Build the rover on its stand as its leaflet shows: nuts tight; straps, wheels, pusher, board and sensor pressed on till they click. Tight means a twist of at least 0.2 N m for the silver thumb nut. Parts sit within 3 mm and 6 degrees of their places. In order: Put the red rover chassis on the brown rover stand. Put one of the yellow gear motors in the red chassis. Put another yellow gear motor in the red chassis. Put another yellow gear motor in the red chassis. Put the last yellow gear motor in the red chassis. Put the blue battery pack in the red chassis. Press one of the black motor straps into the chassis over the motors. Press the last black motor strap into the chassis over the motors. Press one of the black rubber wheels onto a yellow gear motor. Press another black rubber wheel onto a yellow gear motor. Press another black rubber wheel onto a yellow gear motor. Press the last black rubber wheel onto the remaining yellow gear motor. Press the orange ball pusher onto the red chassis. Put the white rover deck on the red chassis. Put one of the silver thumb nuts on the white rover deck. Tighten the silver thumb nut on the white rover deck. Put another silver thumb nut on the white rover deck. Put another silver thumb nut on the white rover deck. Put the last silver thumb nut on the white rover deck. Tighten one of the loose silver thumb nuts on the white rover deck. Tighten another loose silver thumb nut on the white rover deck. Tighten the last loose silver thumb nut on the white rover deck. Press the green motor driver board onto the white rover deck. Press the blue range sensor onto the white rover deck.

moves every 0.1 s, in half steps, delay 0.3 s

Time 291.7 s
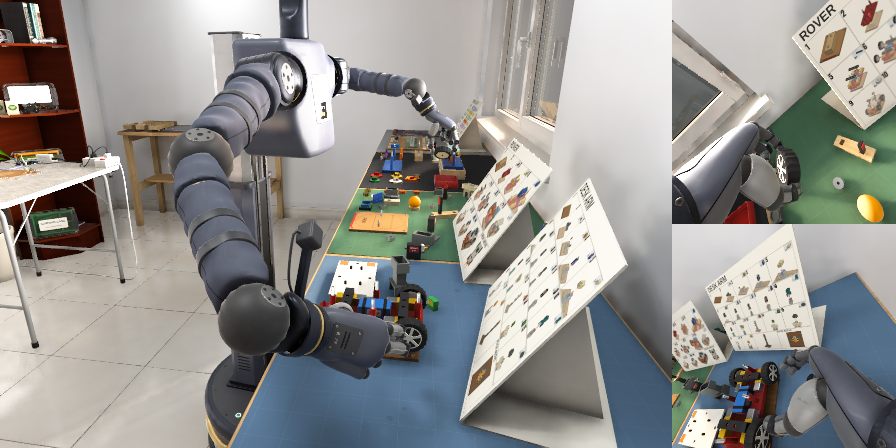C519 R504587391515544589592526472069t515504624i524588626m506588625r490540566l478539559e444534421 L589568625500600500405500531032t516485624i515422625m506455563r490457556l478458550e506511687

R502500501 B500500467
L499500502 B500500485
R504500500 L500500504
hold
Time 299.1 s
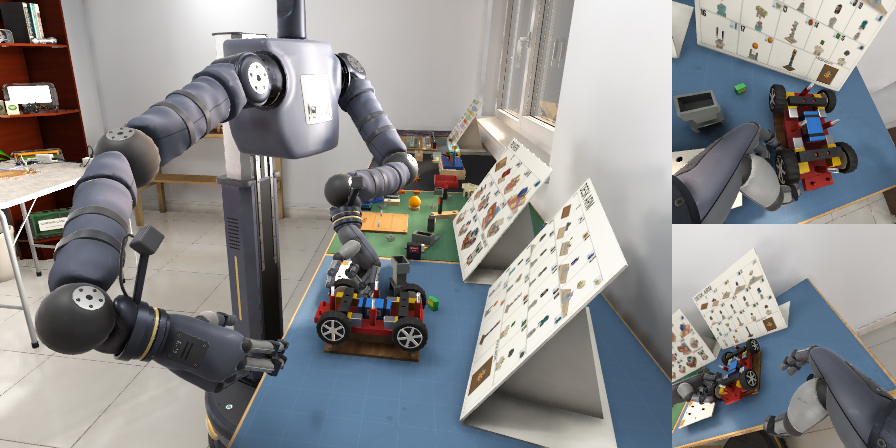C519 R470587385532544584585526454069t515504624i524588626m506588625r490540566l478539559e417534427 L503601445456557431414450514032t515485624i513422625m506455563r490457556l478458550e541567552

hold
Lt501468492i505532492
Li505531492
L502498501t500469492
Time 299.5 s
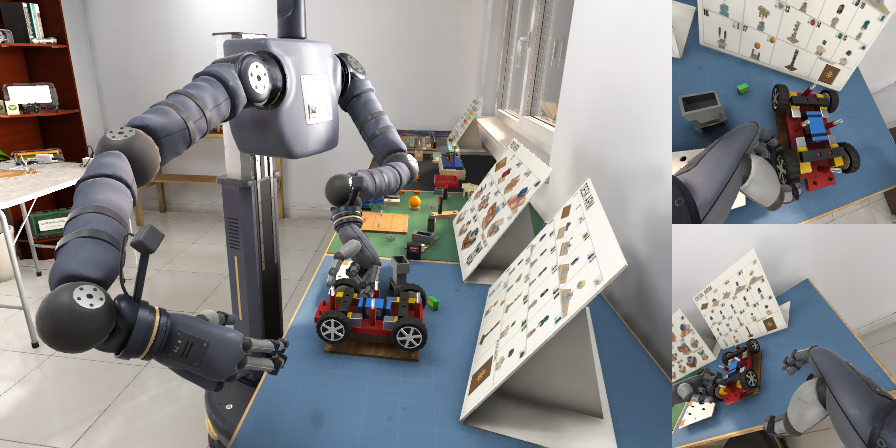C519 R470587386532544584585526454069t515504624i524588626m506588625r490540566l478539559e417534427 L503602446456557431415450514032t517485624i513422625m506455563r490457556l478458550e542567552

Li505530492
hold
hold
Lt502468492i505532492
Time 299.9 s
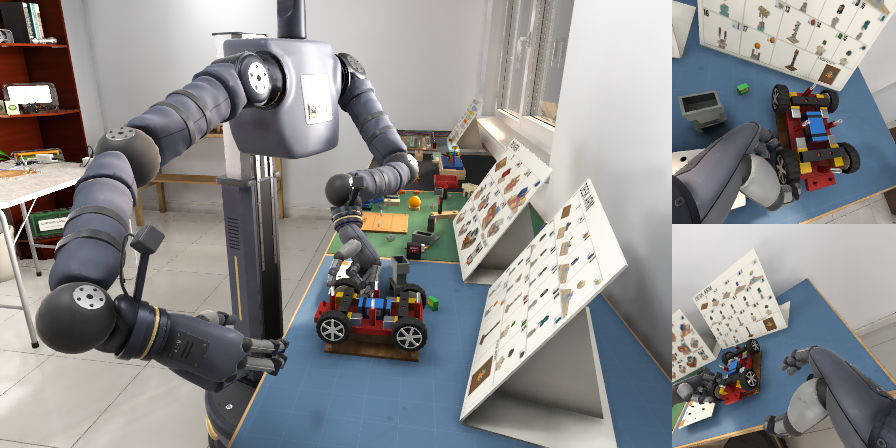C519 R470587386532544584585526454069t515504624i524588626m506588625r490540566l478539559e417534427 L503601446456557431415450514032t516485624i514422625m506455563r490457556l478458550e542567553

hold
hold
Lt503466491i502534490
hold
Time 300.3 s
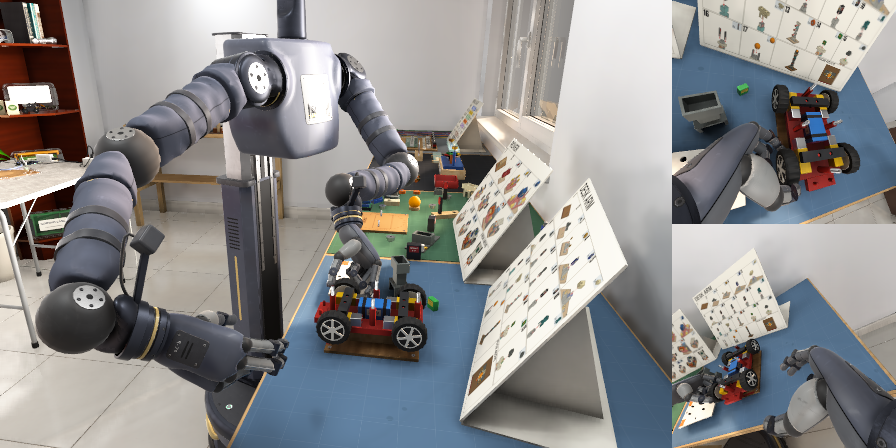C519 R470587386532544584585526454069t515504624i524588626m506588625r490540566l478539559e417534427 L503601446456557431415450514031t514485624i517421626m506455563r490457556l478458550e542567553

Lt505465491
hold
L500498507
L502498515e512500507
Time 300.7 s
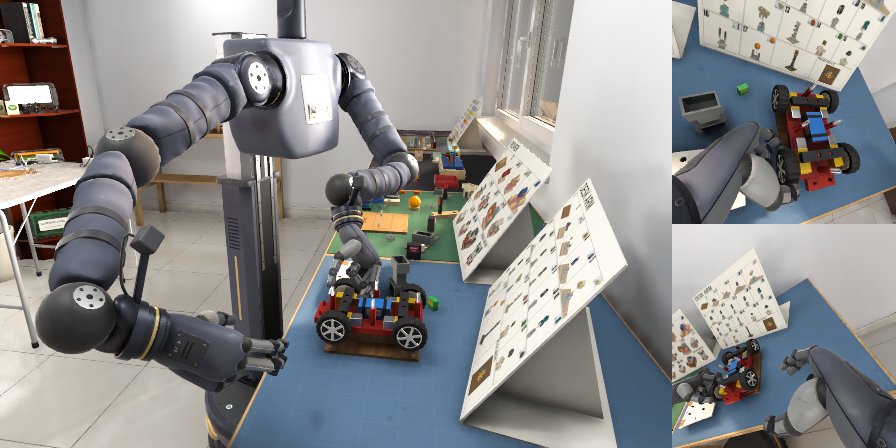C519 R470587386532544584585526454069t515504624i524588626m506588625r490540566l478539559e417534427 L503601446456557431415450514031t514485624i516421626m506455563r490457556l478458550e542567553

L503500518e513500510
L504500517
L501500510
hold
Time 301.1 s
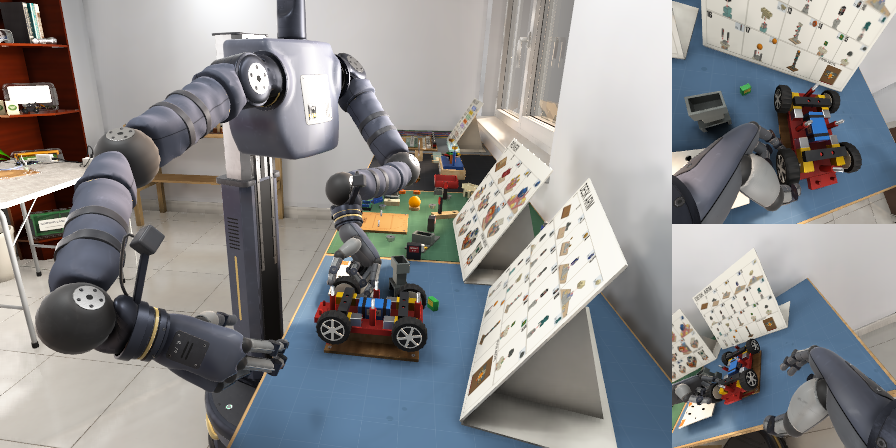C519 R470587386532544584585526454069t515504624i524588626m506588625r490540566l478539559e417534427 L504601449456557431414450514031t515485624i516421626m506455563r490457556l478458550e544567554

hold
hold
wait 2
L499502494
L497504486498502499500
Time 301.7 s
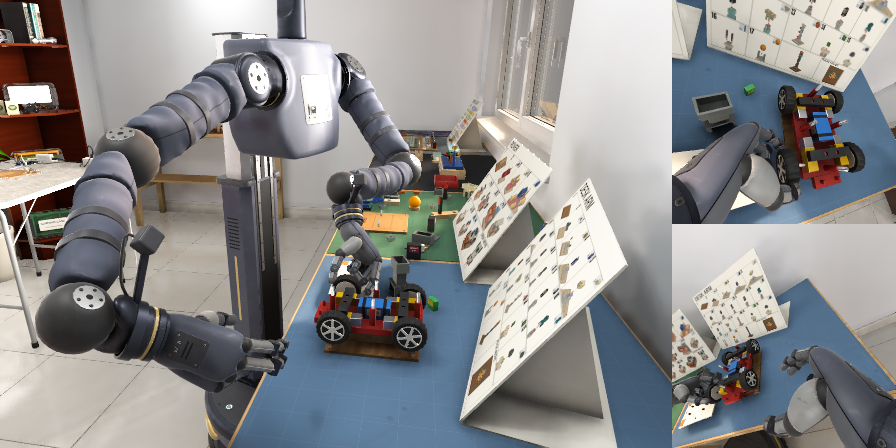C519 R470587386532544584585526454069t515504624i524588626m506588625r490540566l478539559e417534427 L504601450456557431415450514031t515485624i516421626m506455563r490457556l478458550e544568555

L496502483
L495500485500500500500
L497500486
L498500485
L498500480t508466491
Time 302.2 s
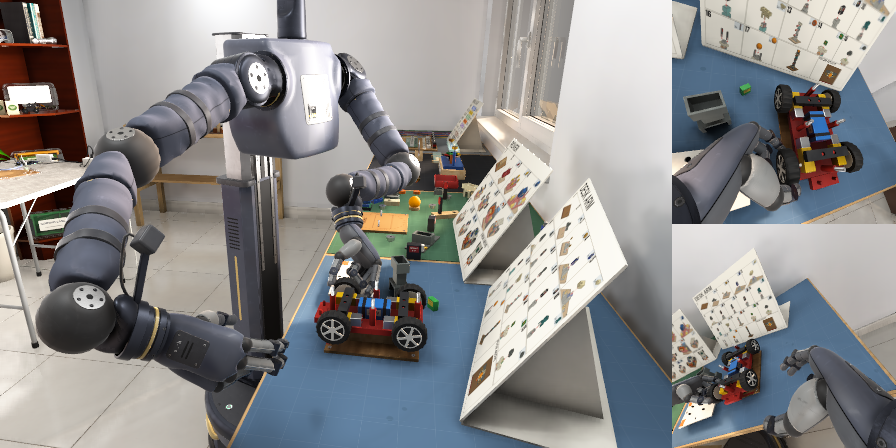C519 R470587386532544584585526454069t515504624i524588626m506588625r490540566l478539559e417534427 L503602448455557431414450515031t515485624i516422626m506455563r490457556l478458550e543567554

L495500478
L495502481i504532491
Lt510467492i503530492
L500500500t501478493i502520493
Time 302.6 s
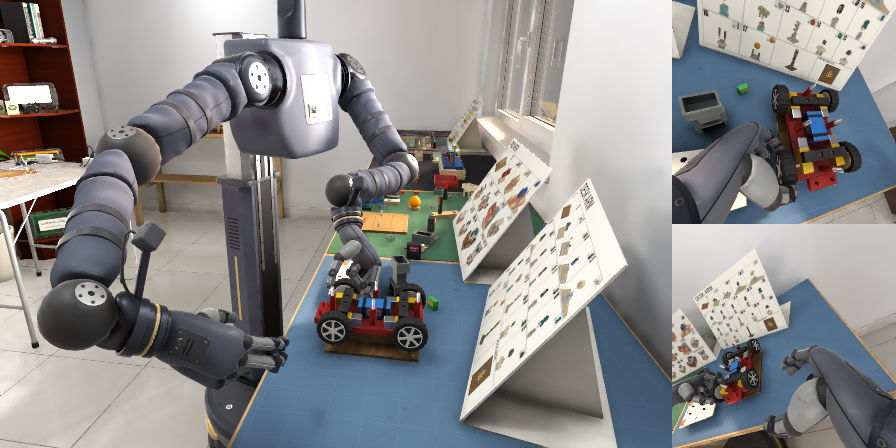C519 R470586386532544584585526454069t515504624i524588626m506588625r490540566l478539559e417534427 L503602446455557431414450514031t511485624i515423625m506455563r490457556l478458550e541567552

L503498511t496521506i497480506m500501508r500502507l501502507
L503498514t496521506
L504498512m500501507r500502506e512498507
Lm500500502r500500502
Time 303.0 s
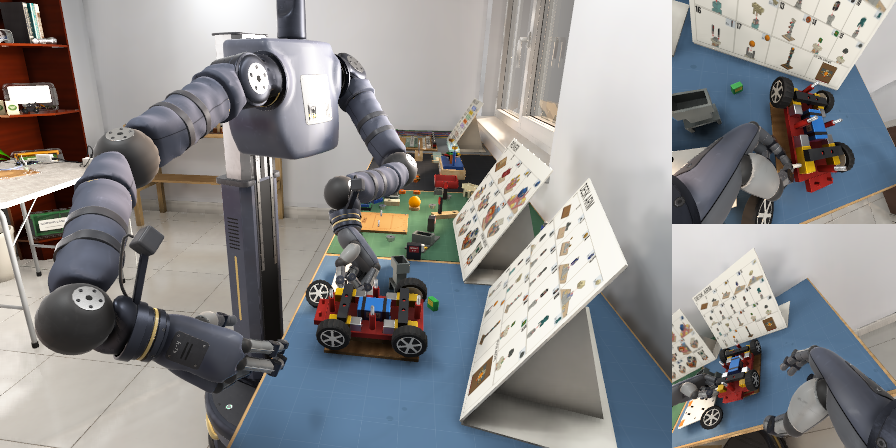C519 R470587385532544584585526454069t515504624i524588626m506588625r490540566l478539559e417534427 L502602444455557431414450514000t518458619i517447620m506455563r490457556l478458551e541567551

L499500502t500501500m500500502r500500502l500500502
Lm500500502r500500502
Lm500500502r500500502
Lm500500502l500500501
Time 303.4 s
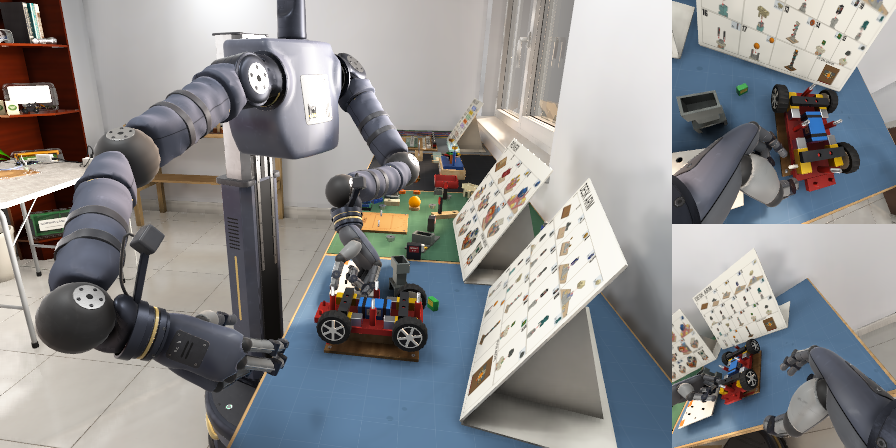C519 R470587386532544584585526454069t515504624i524588626m506588625r490540566l478539559e417534427 L503602446456557431414450514021t515479625i515428625m506457571r490459563l479460557e542567552

Lr500501501
hold
hold
hold
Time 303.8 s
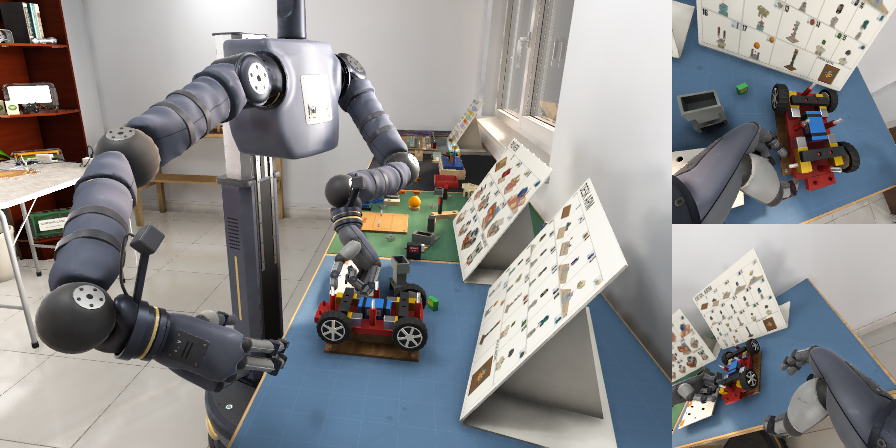C519 R470587386532544584585526454069t515504624i524588626m506588625r490540566l478539559e417534427 L503602446455557431414450514021t515478624i515428625m506457573r490459565l478461559e542567552

L505488519t500506500i500495500
L507474535t500514500i500486500
L506448532t501517500i500483500
L504424521e524480499
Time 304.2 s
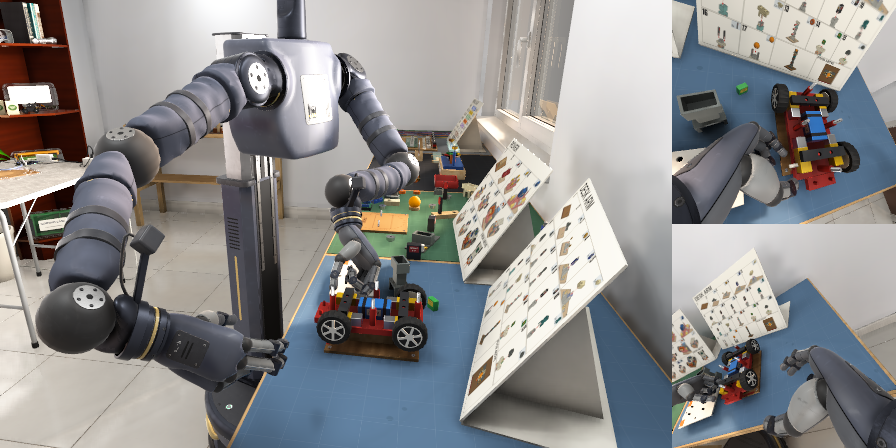C519 R470587386532544584585526454069t515504624i524588626m506588625r490540566l478539559e417534427 L503602446455557431414450514021t515478624i515428625m506457574r490460566l478461559e542567552

L502414515t500506500e526472488
L502414513e522470483
L501428510e523464481
L500444507e528458482
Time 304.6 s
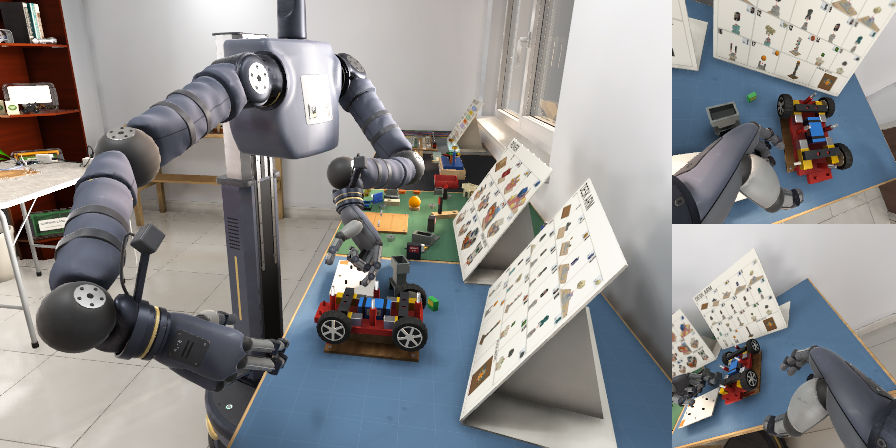C519 R470587386532544584585526454069t515504624i524588626m506588625r490540566l478539559e417534427 L504591453456557431414450514045t515494625i515411625m506457574r490460566l478461559e547565555

L500470504e519472488
hold
hold
hold
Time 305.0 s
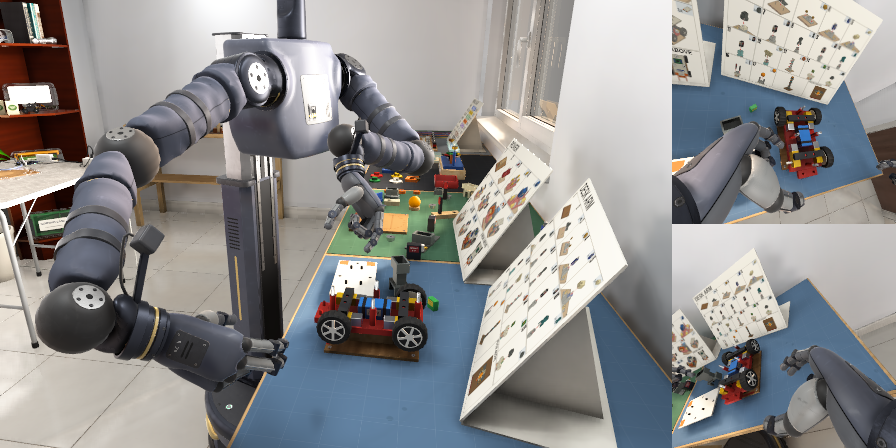C519 R470587386532544584585526454069t515504624i524588626m506588625r490540566l478539559e417534427 L504575455456557431414450514048t515496625i515410625m506457574r490460566l478461559e553557551

hold
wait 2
B498500501
B491500505
B481500510
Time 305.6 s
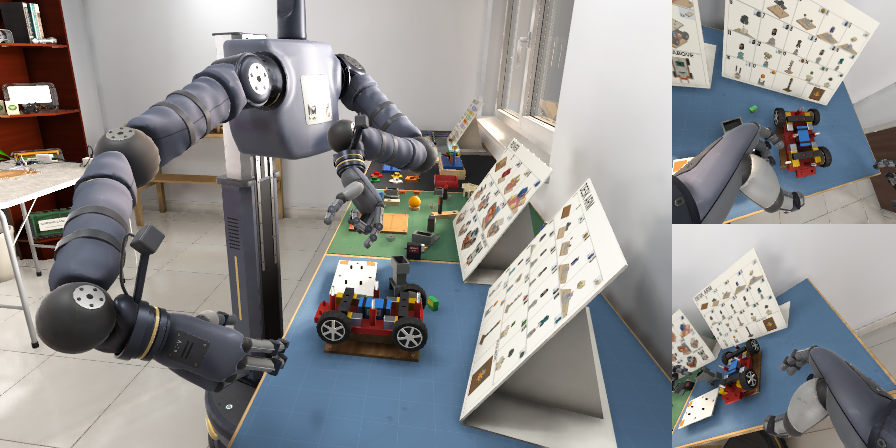C519 R470587386532544584585526454069t515504624i524588626m506588625r490540566l478539559e417534427 L504574455455557431414450514048t515496625i515410625m506457574r490460566l478461559e553557551

B470500516
L495496504 B461499521
R498496503 L498496503 B453499525
B447499528
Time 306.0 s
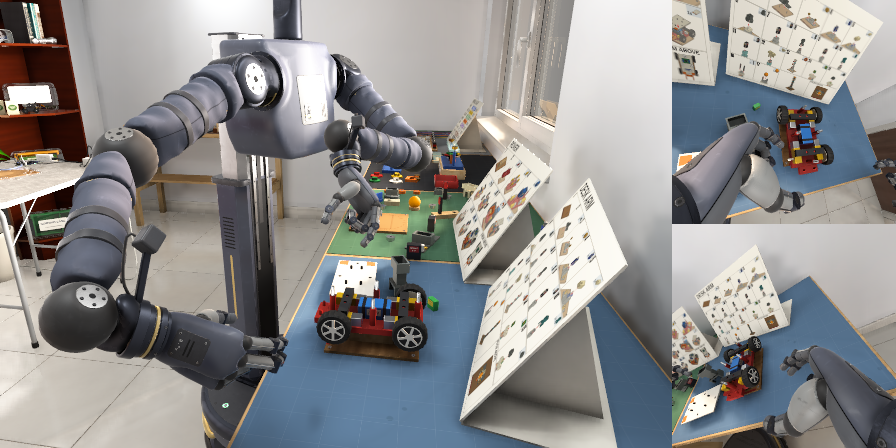C519 R469587388531544585586526456069t515504624i524588626m506588625r490540566l478539559e416534429 L502575458457557430414450513047t515496625i515410625m506457574r490460566l478461559e550557554

R500500500 B441498531
B436498534
B433498534
B433498534
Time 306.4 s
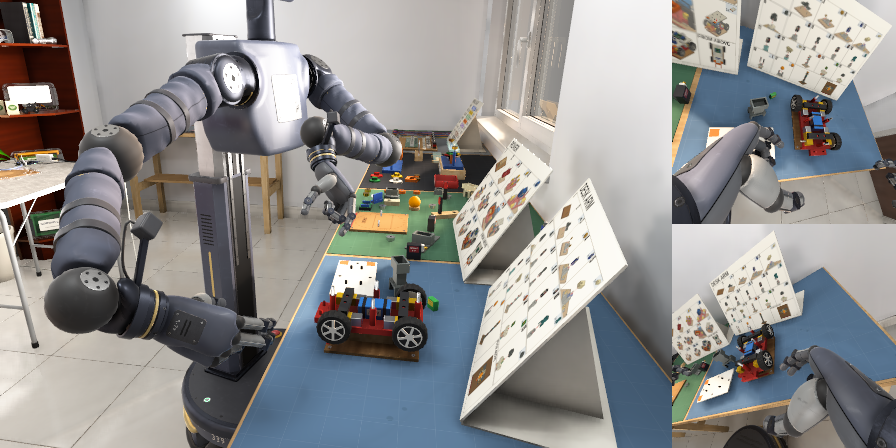C519 R463587400524544587589526462069t515504624i524588626m506588625r490540566l478539559e407534435 L491574472462557427414450506047t515496625i515410625m506457574r490460566l478461559e532556570

B433498535
B435498534
B439498532
B444498529
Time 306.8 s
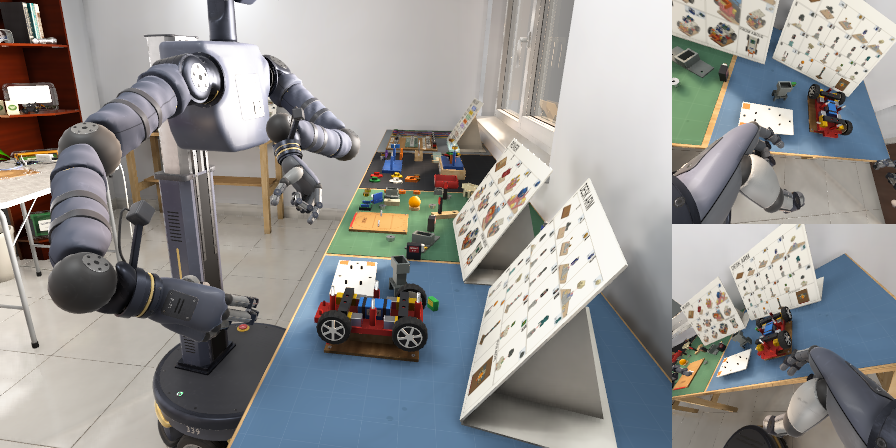C519 R454587414515544589593526472069t515504624i524588626m506588625r490540566l478539559e395534443 L473574489471557423413450497047t515496625i515410625m506457574r490460566l478461559e505556590

B451499525
B459499521
B467499517
R501502498 L503502499 B476499512
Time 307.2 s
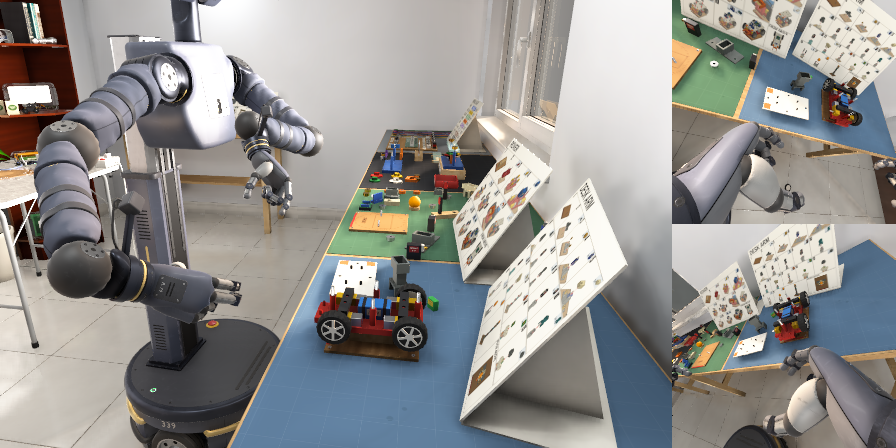C519 R444587426506544590595526481069t515504624i524588626m506588625r490540566l478539559e383534449 L456574503478557420414450488047t515496625i515410625m506457574r490460566l478461559e477556607

B486499506
hold
hold
hold
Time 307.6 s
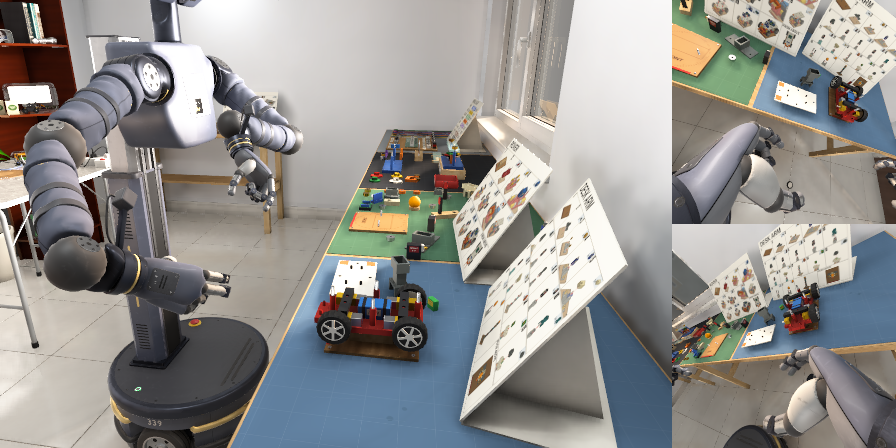C519 R438587431502544590596526486069t515504624i524588626m506588625r490540566l478539559e376534452 L447574509482557420415450484047t515496625i515410625m506457574r490460566l478461559e461556615

hold
hold
R499498502
hold
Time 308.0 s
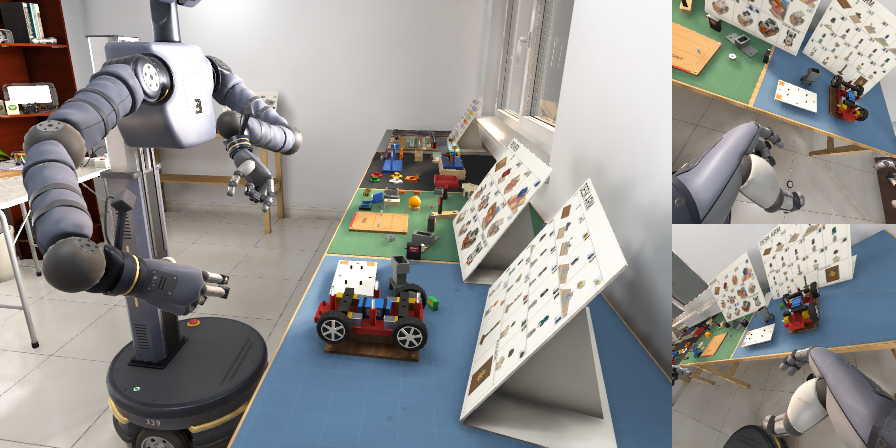C519 R439587431502544590596526486069t515504624i524588626m506588625r490540566l478539559e375534452 L447574508482557420415450484047t515496625i515410625m506457574r490460566l478461559e460557615

hold
hold
hold
B500500500
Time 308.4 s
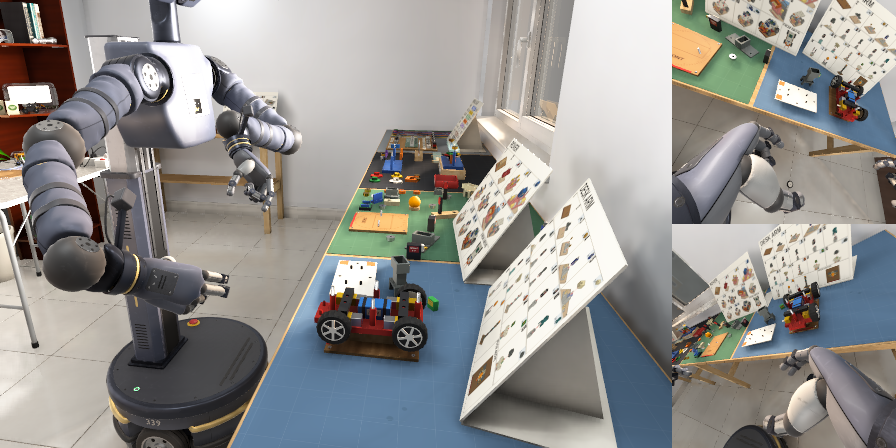C519 R439587431502544590596526486069t515504624i524588626m506588625r490540566l478539559e375534452 L447574508482557420415450484047t515496625i515410625m506457574r490460566l478461559e460556615

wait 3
R501506503501500503500
R499520506499500509500
R498534511497502512500
R496544514496502518500e494516506
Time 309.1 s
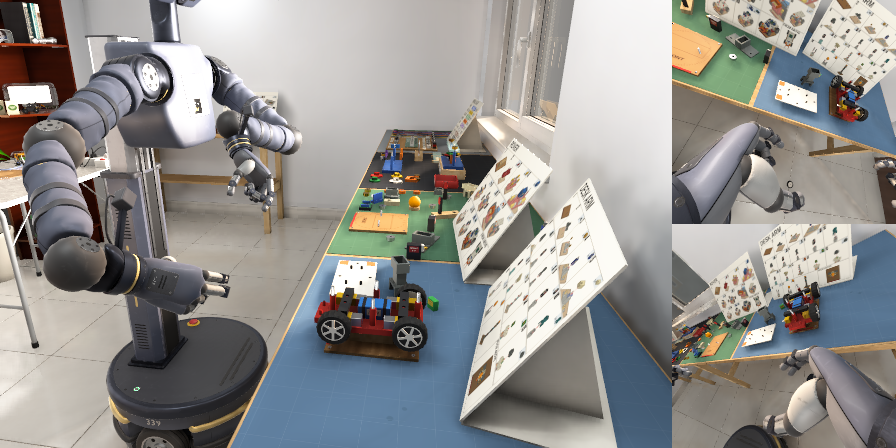C519 R439587432501544590595527486069t515504624i524588626m506588625r490540566l478539559e375535452 L447574509482557420415450484047t515496625i515410625m506457574r490460566l478461559e460556615

R495556516495502523500e495524511
R492568516492504525500e494528510
R490578517489506529500e492528514
R485584517486506531500e491530515
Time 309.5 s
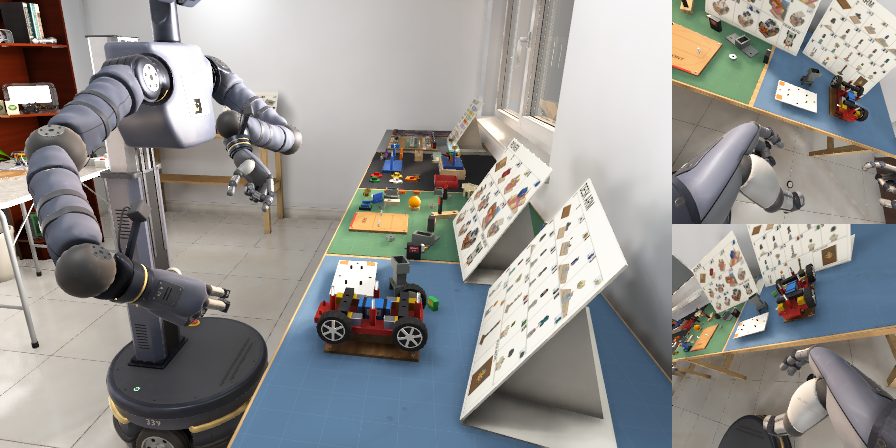C519 R438595434497545589592537484069t515504624i524588626m506588625r490540566l478539559e375536453 L447574509482557420415450484047t515496625i515410625m506457574r490460566l478461559e460556615

R483588516481508531500e488532516
R479590511478510531500e484534518
R477590507475512529500t500501500e480536521
R474588500470514526500e477538521
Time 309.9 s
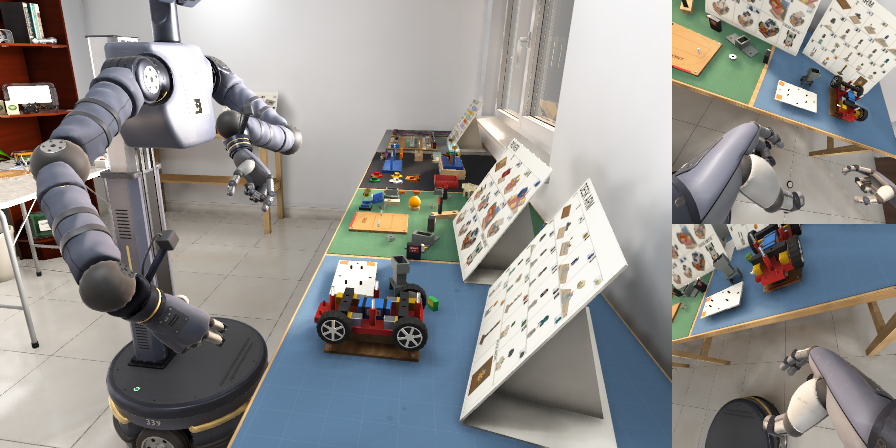C519 R435613437490552585581554476069t515504624i524588626m506588625r490540566l478539559e373543456 L447574508482557420415450484047t515496625i515410625m506457574r490460566l478461559e460556615

R472582492466514524500e474536527
R472576488464516520500e473538528
R472568481462516516500e470536531
R471558475460516511500e468534532
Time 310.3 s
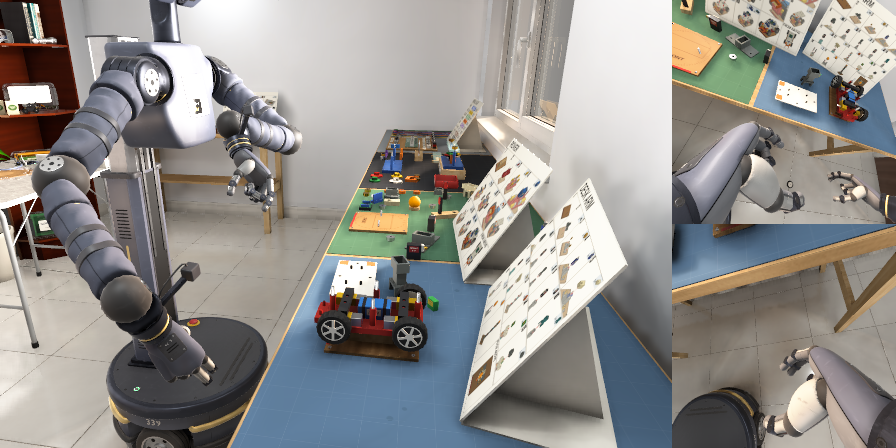C519 R429633438486565575564564457069t515505624i524588626m506588625r490540566l478539559e370551460 L447574508482557420415450484047t515496625i515410625m506457574r490460566l478461559e460557615

R472546469459516505500e466530533
R473536464458516503500e466528533
R472526462460516501500e466526533
R474514463462514498500e466522533
